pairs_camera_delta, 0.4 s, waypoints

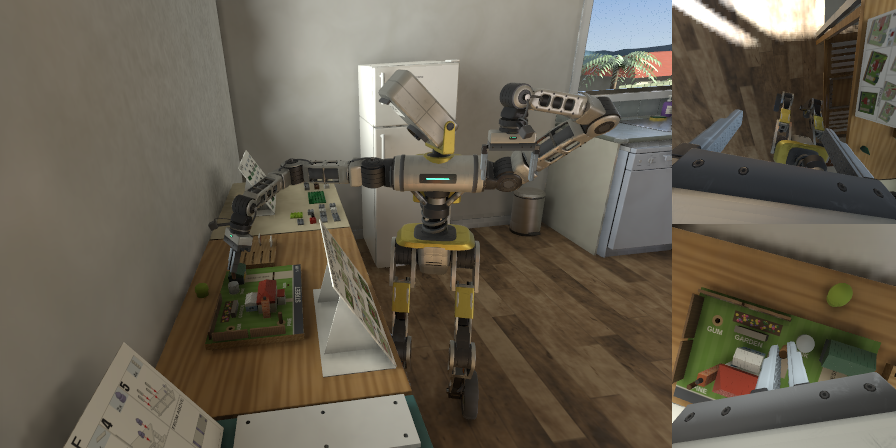R -337 141 1317, -22 96 19, -59 -28 76, 11. L 466 -132 1100, 5 92 39, -97 -4 23, 110. Base. Camera 1540, -5 -92 -39

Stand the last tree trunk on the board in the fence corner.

R: position x=+17 y=+82 z=-120 rotation rx=-0.1 ry=-0.1 rz=+0.1 grip=-11 | base forward=+0 left=+0 turn_left=+0.0
